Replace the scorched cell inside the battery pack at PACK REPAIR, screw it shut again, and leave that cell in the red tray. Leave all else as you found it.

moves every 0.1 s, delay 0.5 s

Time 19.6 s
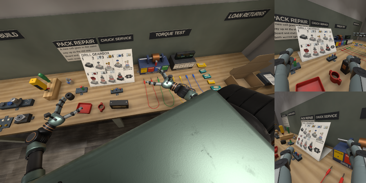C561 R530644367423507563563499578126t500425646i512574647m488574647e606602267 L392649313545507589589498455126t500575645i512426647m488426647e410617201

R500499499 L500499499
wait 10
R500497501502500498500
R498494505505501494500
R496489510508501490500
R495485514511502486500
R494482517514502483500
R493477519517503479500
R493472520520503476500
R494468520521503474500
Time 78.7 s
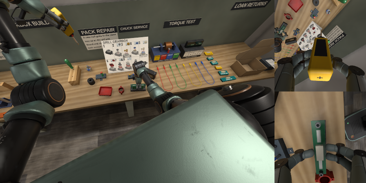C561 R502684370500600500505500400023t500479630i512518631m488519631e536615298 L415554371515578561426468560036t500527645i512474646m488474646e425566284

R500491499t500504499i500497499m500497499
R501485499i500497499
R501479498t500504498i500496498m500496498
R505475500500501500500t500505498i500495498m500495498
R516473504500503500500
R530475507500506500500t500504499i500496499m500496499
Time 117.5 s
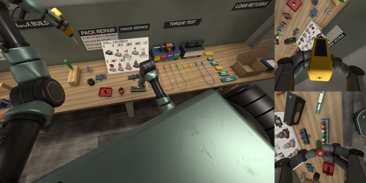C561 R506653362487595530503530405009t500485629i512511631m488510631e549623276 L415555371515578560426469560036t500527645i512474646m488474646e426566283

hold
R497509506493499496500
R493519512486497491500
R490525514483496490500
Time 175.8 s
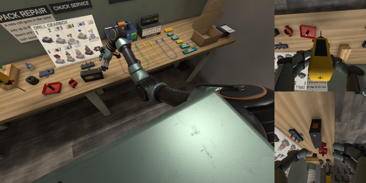C561 R439619370439579491524508403056t500463635i512536636m488536636e514598310 L325588325488593535405501468036t500527645i512474646m488475645e383569253

hold
L503497500
L504497500
L504497500
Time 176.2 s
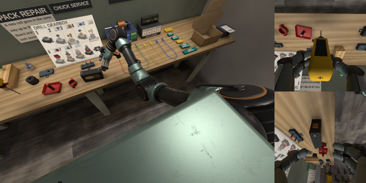C561 R439619370439579491524508403056t500463635i512536636m488536636e514598309 L322588321486593535407500463036t500527645i512474646m488475645e381569251

hold
hold
hold
B502501500
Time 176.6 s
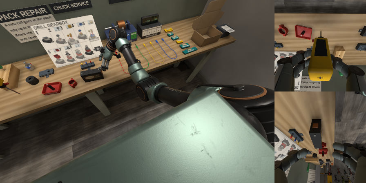C561 R439619370439579491524508403056t500463635i512536636m488536636e514598310 L322588321486593535407500464036t500527645i512474646m488475645e381569251

B509504501
B519509502
B530514502
R498502502500500500500 B539519503
R498501502 B547522504
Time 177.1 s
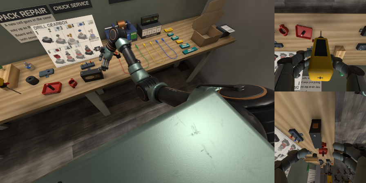C561 R439619370439579491524508403056t500463635i512536636m488536636e514598309 L322588322486593535407500464036t500527645i512474646m488475645e381570251

B552525505
B555526505
B557527505
B556526504
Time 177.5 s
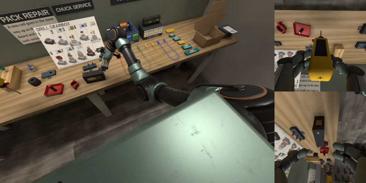C561 R438619371438578492524509403056t500463635i512536636m488536636e510598313 L321587322486592535407500464036t500527645i512474646m488475645e378569254

B554526504
B548523504
B544521504
B536517504
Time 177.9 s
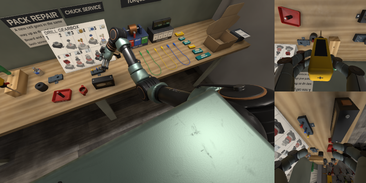C561 R439620370438578491524508403056t500463635i512536636m488536636e511598312 L322588322486593535407500464036t500527645i512474646m488475645e379569253

Lt500473490i500521493m500520494 B526512503
B516507501
hold
hold
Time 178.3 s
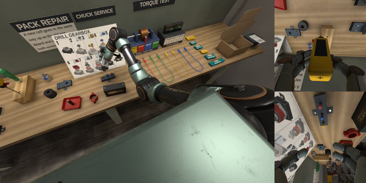C561 R439620370439578491524508403056t500463635i512536636m488536636e512598310 L322588321486593535407500464036t500527645i512474646m488475645e380570252

hold
hold
hold
hold
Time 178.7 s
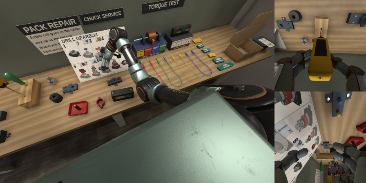C561 R440620370439579491524508403056t500463635i512536636m488536636e516598308 L323588321487593535407500464036t500527645i512474646m488474646e383570250

hold
hold
hold
hold
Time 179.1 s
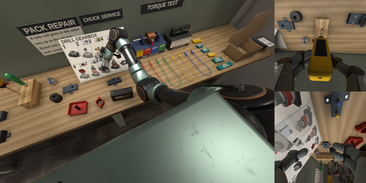C561 R439619370438578492524509403056t500463635i512536636m488536636e513598310 L322587322486593535407500464036t500527645i512474646m488474646e380570252

L502499499
L501506499
L501512498
L501513498501500501500
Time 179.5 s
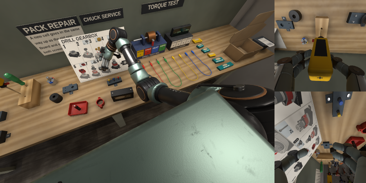C561 R439620370439578491524508403056t500463635i512536636m488536636e514598309 L322588322486593535407500464036t500527645i512474646m488474646e382570251

L501511498
L502509498
L502510499
L502515499
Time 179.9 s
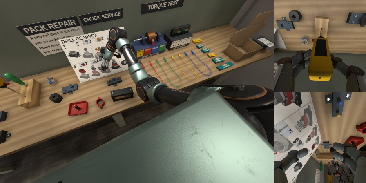C561 R439619370438578491524509403056t500463635i512536636m488536636e514598309 L322589322486593535407500464036t500527645i512474646m488474646e381570251

L502522499
L502525499
L502524499
L502518499
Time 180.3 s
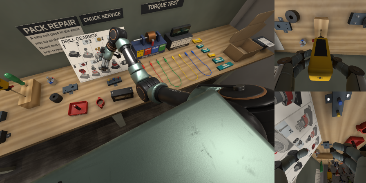C561 R439619370438578492524509403056t500463635i512536636m488536636e514598309 L322595321486592536407500464036t500527645i512474646m488474646e382574249

L502511499
L503504499
hold
hold
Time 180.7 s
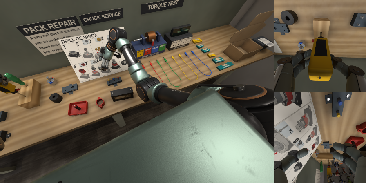C561 R439619370438578491524509403056t500463635i512536636m488536636e514598309 L321605321486592536407500464036t500527645i512474646m488474646e383578247

hold
Lt500486496i500511497m500511497
Lt500501500i500501500m500501500
Lt500501500i500499500m500499500
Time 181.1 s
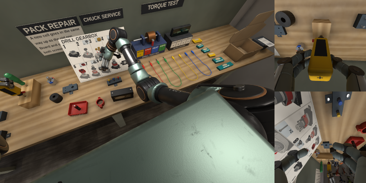C561 R439619370438578492524509403056t500463635i512536636m488536636e514598309 L321611321486592536407500464036t500527645i512474646m488474646e384581246

Lt500502500i500497500m500497500
Lt500502500i500496500m500496500
Lt500507500i500492500m500492500
Lt500513499i500488500m500488500
Lt500510500
L501499499
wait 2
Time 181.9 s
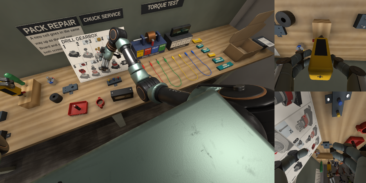C561 R439619370438578492524509403056t500463635i512536636m488536636e514598310 L322611322486592536407499464042t500531646i512471646m488472646e383581246

Li500499501m500499501
hold
hold
L502495498
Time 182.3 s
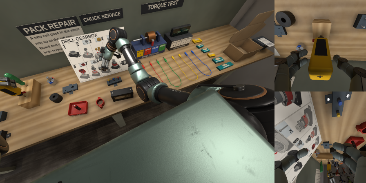C561 R439619370438578492524509403056t500463635i512536636m488536636e514598310 L321611322486592536407500464064t500541645i512461646m488461646e383581246

L503490496
L504486494
L505483493
L505477491
L506469488
L507463485
L508459484
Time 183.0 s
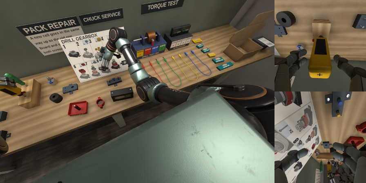C561 R439619370438578491524509403056t500463635i512536636m488536636e514598310 L322609321485592536407499464066t500542646i512459647m488459647e383581246

L507463485
L506469488
L505479492
L503490497
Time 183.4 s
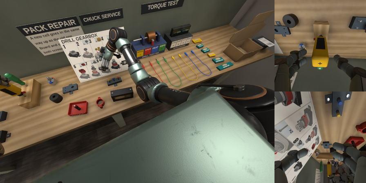C561 R439619370438578491524509403056t500463635i512536636m488536636e514598310 L323601317485592536407499463066t500542646i512459647m488459647e381580243

hold
L502499499
hold
hold
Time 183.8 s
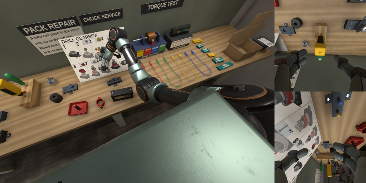C561 R439619370438578491524509403056t500463635i512536636m488536636e514598310 L325586312485592536407499464066t500542646i512459647m488459647e378576241

hold
hold
hold
hold
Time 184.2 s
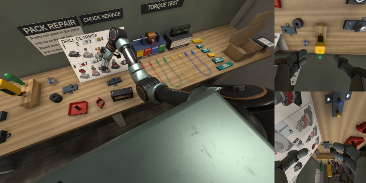C561 R439619370438578491524509403056t500463635i512536636m488536636e514598310 L326583311486592536407500464066t500542646i512459647m488459647e378575241

hold
hold
hold
hold
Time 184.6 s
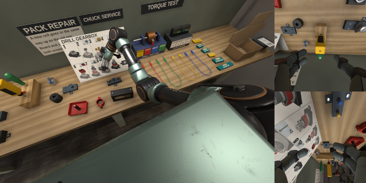C561 R439619370438578492524509403056t500463635i512536636m488536636e514598310 L326583311486592536407500464066t500542646i512459647m488459647e378575241

hold
hold
hold
hold
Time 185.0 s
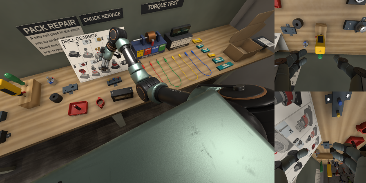C561 R439619370438578492524509403056t500463635i512536636m488536636e514598310 L326584311486592536407500464066t500542646i512459647m488459647e378575241

done
